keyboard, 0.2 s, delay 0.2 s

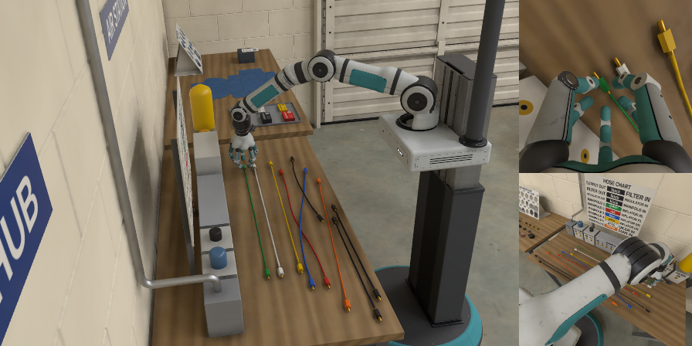R -123 1077 2016, -1 99 12, 15 12 -98, 44, tips 0 -30 147, 28 -9 146, 18 24 147, -17 24 147, -28 -9 146. Base. Camera 1118, -3 49 87, 100 5 0

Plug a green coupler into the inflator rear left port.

> f7 x1 thumb 0 1 0 index -1 1 0 middle 0 -1 1 ring 0 -1 1
